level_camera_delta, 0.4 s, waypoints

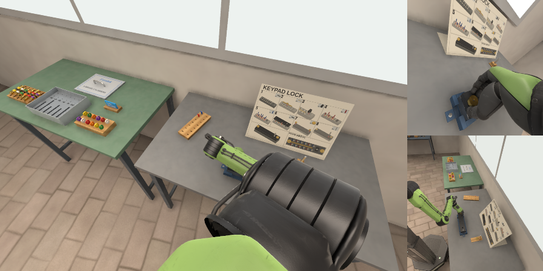R 137 711 406, 1 100 3, 95 -2 30, 32, tips 15 23 124, 24 70 125, 6 70 125, -10 40 64. Base. Head -46 52. Camera 787, 0 78 62, 100 0 0

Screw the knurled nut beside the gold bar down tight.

R500500501497419500501t500499500i500500500m500500500r500500501 B500500500
